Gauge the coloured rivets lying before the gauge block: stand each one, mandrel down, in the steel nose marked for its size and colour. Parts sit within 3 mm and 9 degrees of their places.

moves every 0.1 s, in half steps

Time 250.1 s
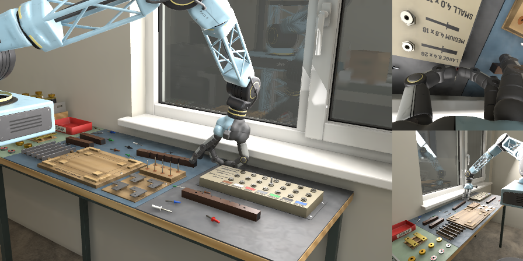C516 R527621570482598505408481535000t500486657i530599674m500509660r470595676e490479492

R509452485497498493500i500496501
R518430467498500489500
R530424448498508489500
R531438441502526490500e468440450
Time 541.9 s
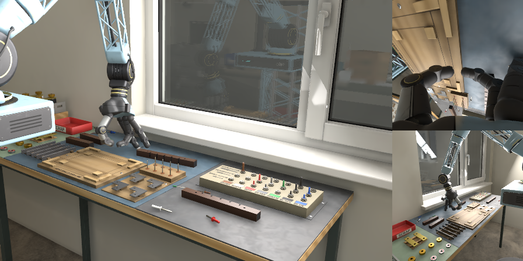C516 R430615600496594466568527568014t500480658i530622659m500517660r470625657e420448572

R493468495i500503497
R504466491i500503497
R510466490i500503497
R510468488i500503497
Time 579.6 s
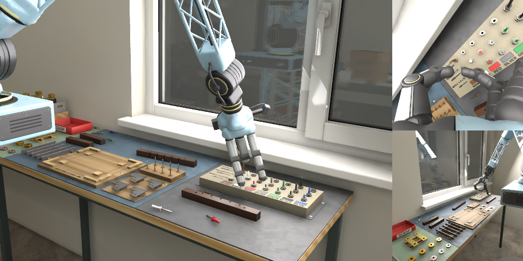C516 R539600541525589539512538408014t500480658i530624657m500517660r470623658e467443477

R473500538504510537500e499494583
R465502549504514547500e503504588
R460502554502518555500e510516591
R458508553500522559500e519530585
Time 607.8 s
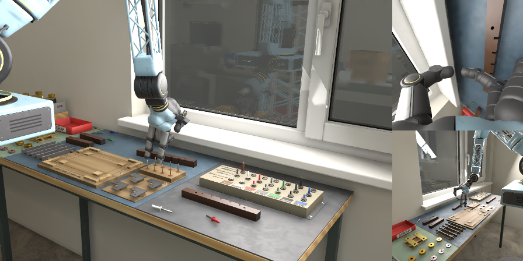C516 R484604604524574563446564446014t500480658i530625657m500517660r470622660e447441542

hold
hold
hold
hold
R498488500
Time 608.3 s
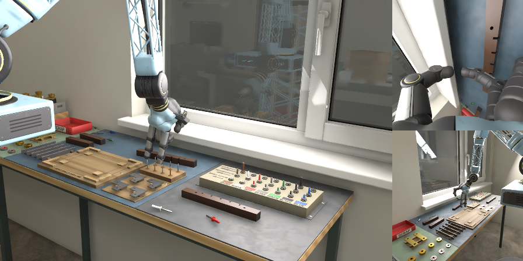C516 R484605604524575562446563445014t500480658i530624658m500517660r470622660e447441542

R501472496i500501499
R520472477
R538488458
R533508463
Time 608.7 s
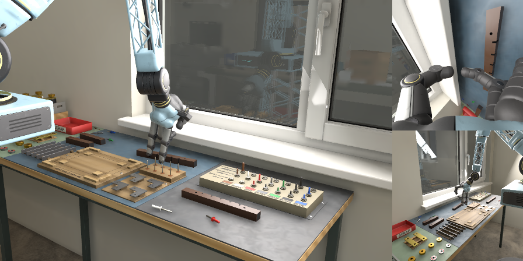C516 R488601600524574563446564446014t500480658i530625657m500517660r470622660e447438537

R515516484
R500516500
R502510500
R514504488
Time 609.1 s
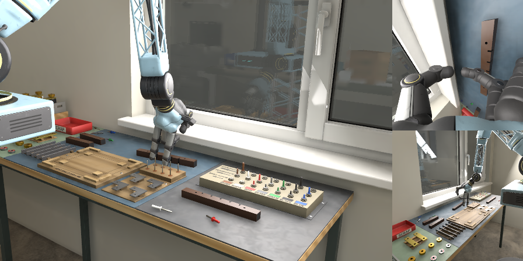C516 R490604598524574563446564446014t500480658i530625657m500517660r470622660e450440537

R526502480
R535502476
R534500478
R532500477e519504471
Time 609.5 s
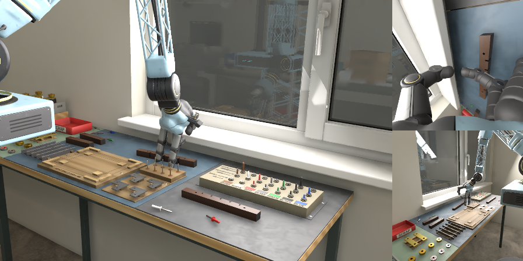C516 R495604594524574563446564446014t500480658i530625657m500517660r470622660e454441533

R532500477e519504471
R532500477e519504473
R532500479
R530500479
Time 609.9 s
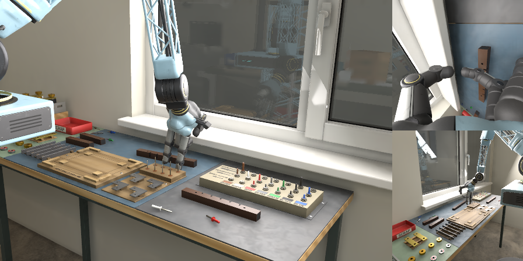C516 R502604589524574563446564446014t500480658i530625657m500517660r470622660e457442527

R532500477
R532500479
R532500479
R532500479i500499501
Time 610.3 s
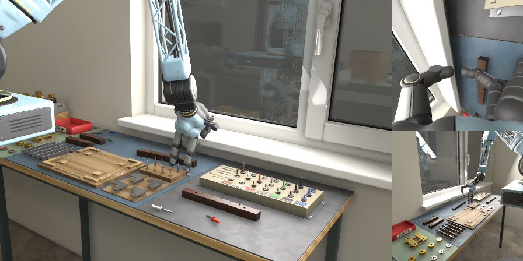C516 R508604585524574563446564445014t500480658i530625657m500517660r470622660e460443523

R530498479
R521496487
R507494493
R502486498
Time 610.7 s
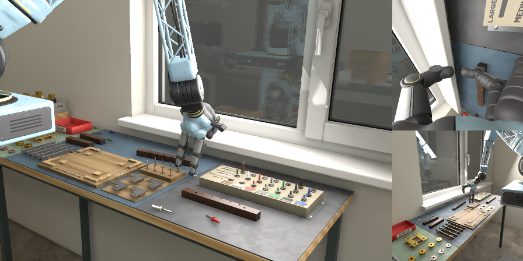C516 R513603582524574563446564446014t500480658i530624657m500517660r470622660e462443519

R502478498i500501499
R501470494
R496466487
R495464483
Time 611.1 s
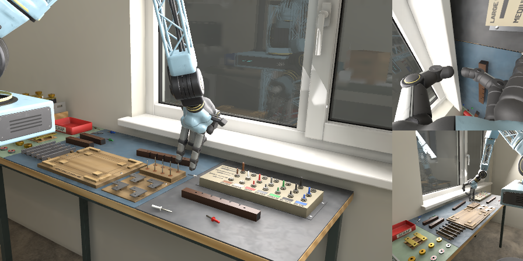C516 R513598581524574563446564446014t500480658i530625657m500517660r470622660e459439517

R495464481
R498478487
hold
R500500502
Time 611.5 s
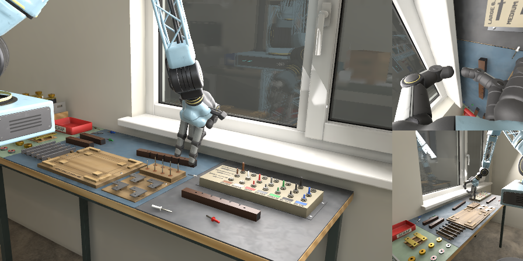C516 R512593578524574563446564446014t500480658i530625657m500517660r470622660e456435514

hold
hold
hold
R499498494499494508500
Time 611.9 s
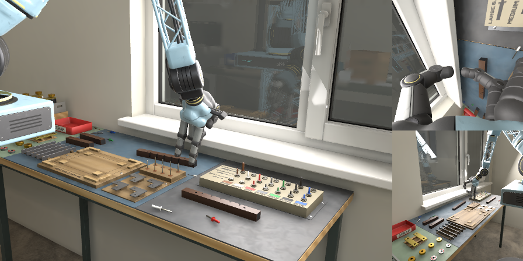C516 R512593578524574563446564446014t500480658i530625657m500517660r470622660e456435514

R499496486495490515500e506500477
R500504476490490521500e500500500
R496516475484488522500e496506534
R492526476480488523500e494512558
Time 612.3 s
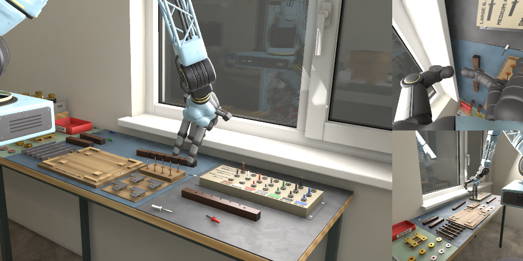C516 R511593575513578561443556440014t500480658i530625657m500517660r470622660e456435514

R491532470473488524500e491518572
R488538467466486522500
R488542467460486517500e487526583
R487544469455486514500e487530583
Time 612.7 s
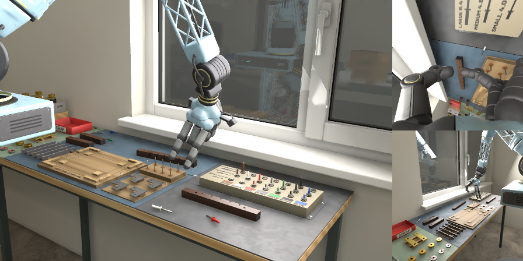C516 R508602568493591541443530424014t500480658i530625656m500517660r470622660e454440528

R487546471450486509500e485534587
R487550473445484502500e478538598
R488550477445484498500e468544608
R489544482450484493500e457550616
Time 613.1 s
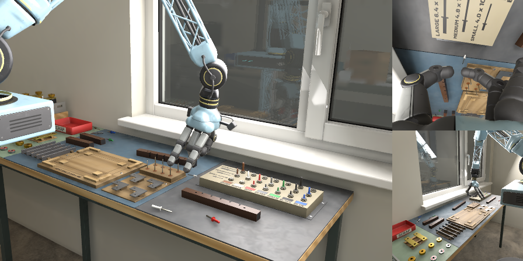C516 R506611561487599507451500413014t500480658i530625656m500517660r470622660e451447546

R492536488459486491500
R493526495469490490500
R496518499479492494500
hold
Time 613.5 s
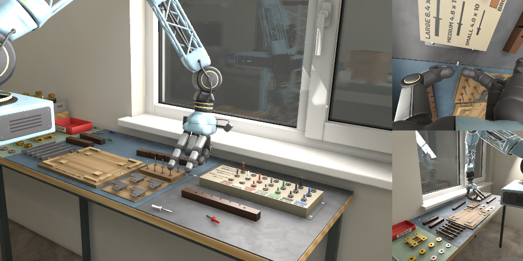C516 R505617559492599486456483412014t500480658i530625656m500517660r470622660e443455563

R500504502
hold
hold
R493510493500502498500
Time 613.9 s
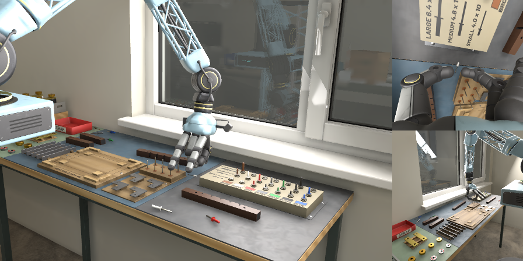C516 R505618559493598483458481411014t500480658i530625656m500517660r470622660e442456565

R490518486
R492528486500502500500
R497528495
R500526500
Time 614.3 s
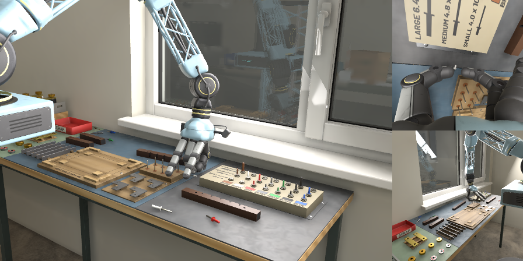C516 R503623557493598483456481412014t500480658i530625656m500517660r470622660e444458565

R500520502
R500516500
R500512500
R498508500
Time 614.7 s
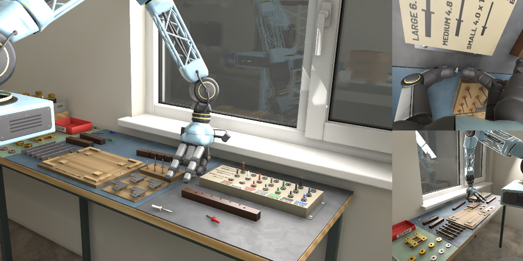C516 R503625557493598483456482412013t500481657i530625656m500517660r470622660e445460566

hold
Rt500498502
hold
hold
R498504500t500502501m500497500r500503497
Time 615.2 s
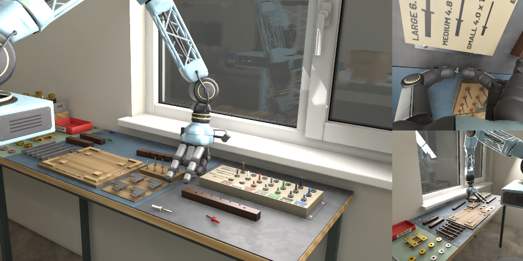C516 R503626557493598484456482412013t500481657i530625656m500517660r470622660e445460565

Rt500504501m500495500
hold
Rt500504501m500495500
Rt500503501m500495500
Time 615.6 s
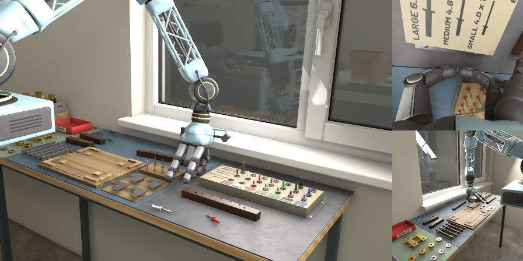C516 R503626557493598483456482412003t500485657i530625656m500512660r470621661e445460566

Rt500503501m500495500
Rt500503500m500496500
Rt500499500i500499501m500499499
Rt500501499i500496503m500496497r500502498
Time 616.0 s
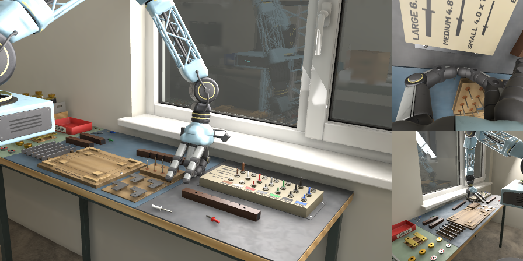C516 R503626557493598483456482412000t500486657i530625657m500510661r470621661e445460566

Rt500502498i500493506m500493495r500498502
Rt500503498i500493506m500492495r500494505
Rt500504499i500492506r500493506
R500496498i500492506r500492506
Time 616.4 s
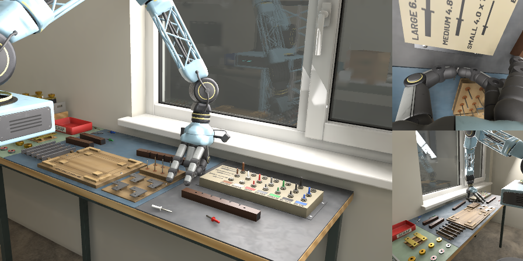C516 R503626557493598483456482412000t500486657i530617663m500510660r470615665e445460566

R500488498i500492506r500494504
R500478500t500504498i500492505r500495503
R498474502t500505497i500492505r500496503
R498480500i500492505m500493497r500495503
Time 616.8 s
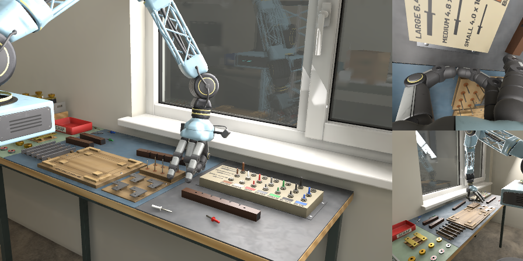C516 R503622557493598483456482412000t500486658i530607670m500509659r470608670e443458565

Ri500492505
Rr500499501
Rr500498501
hold
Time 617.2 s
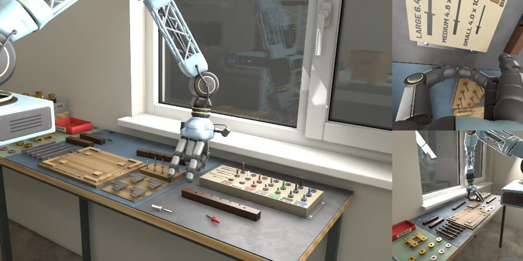C516 R503621557493598483456481412000t500486658i530599675m500509660r470604673e443457565

R500506500r500500499
R500518500r500499500
R500524500r500497501
R500520500r500494503
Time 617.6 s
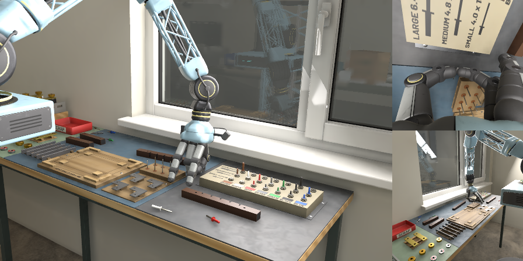C516 R503624557493598483456481412000t500486658i530599675m500509660r470601674e444459566

R500510500
R500504502r500495502
hold
hold
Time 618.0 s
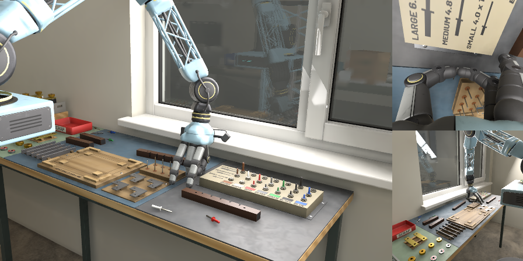C516 R503625557493598483456481412000t500486658i530599675m500509660r470595676e445460566

hold
R500502500t500503498m500496498
Rt500501500m500499500
Rt500499500m500501500
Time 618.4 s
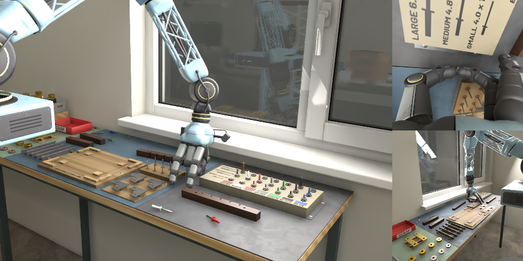C516 R503625557493598483456481412000t500486658i530599675m500509661r470595676e445461566

hold
Rt500498500m500502499
Rt500497501m500502500
R500492500t500493501i500502499m500505500r500502499
